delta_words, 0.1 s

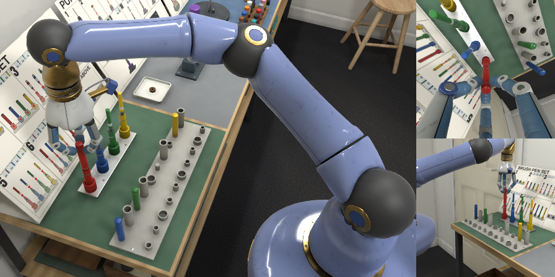R -218 634 517, 0 100 0, 18 0 -98, 15, tips 0 -15 147, 14 8 147, -14 8 147. Base. Camera 801, 6 75 66, 100 -7 0

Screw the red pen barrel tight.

R right 1 near 1 ccw 2 close 15t500505500i496498500m504498500
